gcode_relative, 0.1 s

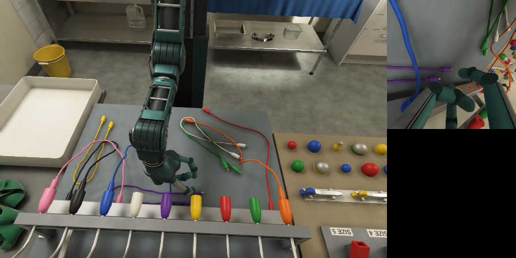R 508 63 915, 3 62 -79, 4 78 62, 35, tips 0 30 107, 21 12 152, -21 12 152. Base. Camera 780 67 1526, -61 0 -79, -3 100 3

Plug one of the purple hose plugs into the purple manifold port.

G91 G1 X3.1 Y2.2 Z-5.3 A-0.2 B0.0 C3.7 S35.0
